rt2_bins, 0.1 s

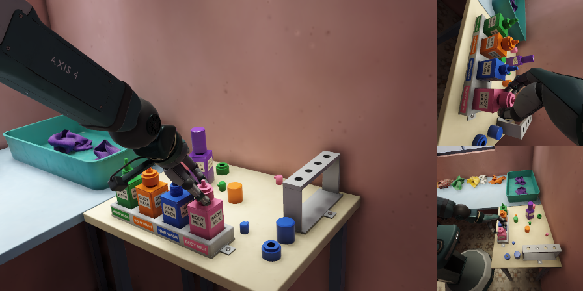R 507 82 916, 38 -36 -85, 69 73 0, 39, tips 14 20 124, 24 74 126, 6 73 125. Base. Camera 7 -395 1269, 71 61 -35, 63 -78 -7

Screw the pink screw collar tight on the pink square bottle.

0 128 128 128 128 128 128 152 128 128 128 128 128 128 128 128 128 128 128 128
